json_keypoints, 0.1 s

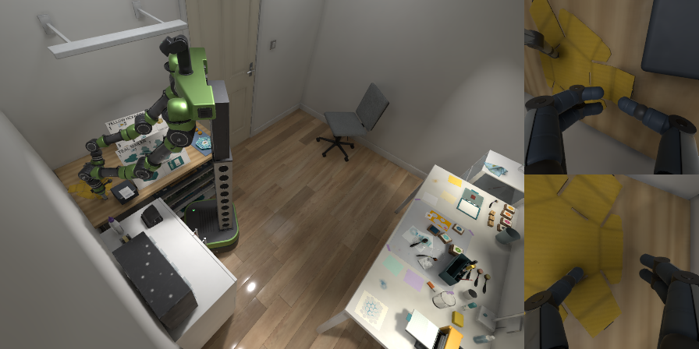R 749 -127 898, 53 -4 -85, 58 -72 39, 80, tips 0 -50 145, 12 48 147, -12 48 147. L 668 60 905, 25 -37 -89, -49 75 -45, 17, tips 0 16 128, 12 -18 130, -12 -18 130. Base. Camera -13 1178 2278, -22 -62 -76, -97 22 10
{"right": {"points": [686.3, -121.9, 1000.3, 720.4, -91.4, 878.7, 778.1, -162.9, 917.9], "thumb": [0.0, -49.5, 145.2], "index": [11.5, 47.5, 146.9], "middle": [-11.5, 47.5, 146.9]}, "left": {"points": [639.0, 104.5, 1012.2, 659.3, 73.6, 896.6, 677.5, 45.8, 913.2], "thumb": [0.0, 16.4, 128.2], "index": [11.5, -17.8, 130.0], "middle": [-11.5, -17.8, 130.0]}, "base": [0.0, 0.0, 0.000]}

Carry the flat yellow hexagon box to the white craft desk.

{"right": {"points": [683.4, -119.7, 991.8, 715.3, -87.6, 867.9, 778.2, -165.5, 912.4], "thumb": [0.0, -58.5, 144.9], "index": [11.5, 48.5, 146.8], "middle": [-11.5, 48.5, 146.8]}, "left": {"points": [631.3, 118.9, 990.6, 651.2, 88.7, 874.5, 670.6, 59.2, 892.2], "thumb": [0.0, 18.2, 129.3], "index": [11.5, -18.1, 130.1], "middle": [-11.5, -18.1, 130.1]}, "base": [-0.1, 0.1, 0.001]}
